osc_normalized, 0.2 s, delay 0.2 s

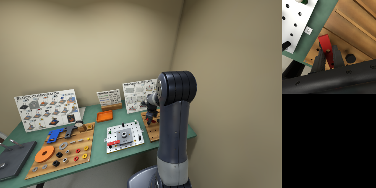R 454 -62 78, 0 -1 -100, 76 -65 1, 19. Base. Camera 25 131 706, 76 -20 -61, -25 -97 0

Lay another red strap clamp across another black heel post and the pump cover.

[-0.158, 0.254, -0.004, 0.004, -0.012, 0.318, 1.00, 0.000, 0.000, 0.000]
